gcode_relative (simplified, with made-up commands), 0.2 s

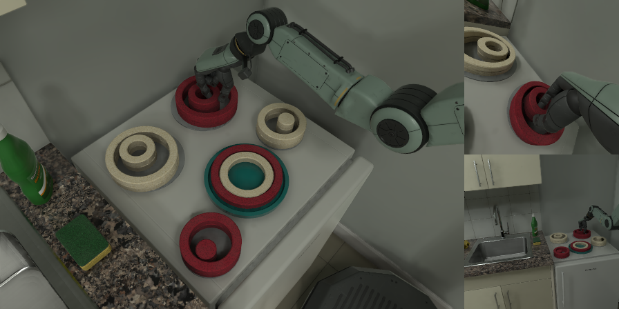R 784 -62 921, -3 -1 -100, 97 24 -3, 7, tips 19 36 149, 21 72 151, 8 52 90, -14 48 79. Base. Camera 358 485 1614, 32 -49 -81, -81 -59 3

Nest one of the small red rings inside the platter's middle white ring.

G91 G1 X0.1 Y0.0 Z-0.5 A0.0 B0.0 C0.0 S0.0
M100 (thumb) 1.0 4.2 -0.7
M100 (index) 1.0 -2.9 -1.1
M100 (middle) -0.2 -0.1 -4.0
M100 (ring) 0.0 0.0 -3.3
